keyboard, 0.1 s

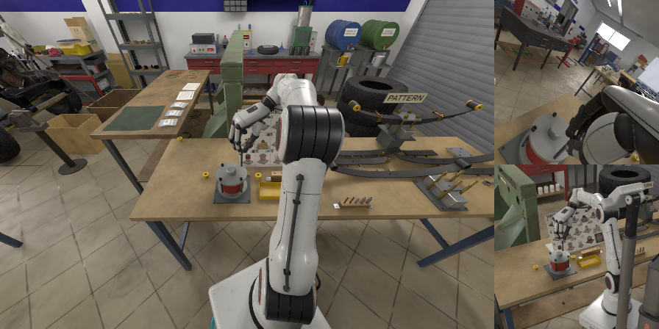R -19 443 565, -18 98 -13, -92 -21 -33, 1, tips 22 55 176, 34 78 178, 9 76 177, -14 61 80, -31 59 72. Base. Camera 650, 0 69 73, 100 0 0

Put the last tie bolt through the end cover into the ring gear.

> x1
